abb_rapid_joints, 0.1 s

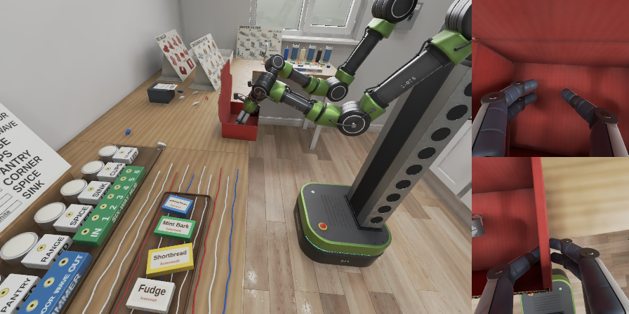R joints -6 14 101 35 -89 100, 610 -115 35, 34 -5 -94, -6 -100 3, 4, tips 0 -16 142, 12 4 145, -12 6 141. L joints -16 24 84 28 -79 92, 681 31 24, 46 10 -88, -6 -99 -14, 37, tips 0 25 145, 12 -28 147, -12 -28 147. Torso joints 550. Base. Camera 637 887 506, 4 -79 -62, -100 -8 4
T_ROB_R: MoveAbsJ [-6.0,13.9,101.1,34.8,-89.3,99.7], vmax, fine, tool0;
T_ROB_R: g_MoveTo 3.7;
T_ROB_R: Set_thumb [0.0,-15.8,142.3];
T_ROB_R: Set_index [11.5,4.5,144.8];
T_ROB_R: Set_middle [-11.5,5.6,141.4];
T_ROB_L: MoveAbsJ [-15.6,23.6,84.1,27.9,-78.5,92.2], vmax, fine, tool0;
T_ROB_L: g_MoveTo 36.5;
T_ROB_L: Set_thumb [0.0,25.4,145.3];
T_ROB_L: Set_index [11.5,-28.1,146.9];
T_ROB_L: Set_middle [-11.5,-28.3,146.9];
Set_torso [549.6];
Set_base [0.0,0.0,0.0];

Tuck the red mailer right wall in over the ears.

T_ROB_R: MoveAbsJ [-6.0,14.2,101.0,34.9,-89.5,99.6], vmax, fine, tool0;
T_ROB_R: g_MoveTo 0.0;
T_ROB_R: Set_thumb [0.0,4.5,132.7];
T_ROB_R: Set_index [11.5,-25.9,126.3];
T_ROB_R: Set_middle [-11.5,-5.4,136.4];
T_ROB_L: MoveAbsJ [-15.8,23.6,82.3,26.5,-78.3,92.0], vmax, fine, tool0;
T_ROB_L: g_MoveTo 42.7;
T_ROB_L: Set_thumb [0.0,31.6,147.4];
T_ROB_L: Set_index [11.5,-28.0,147.0];
T_ROB_L: Set_middle [-11.5,-28.2,146.2];
Set_base [0.0,-0.1,0.0];
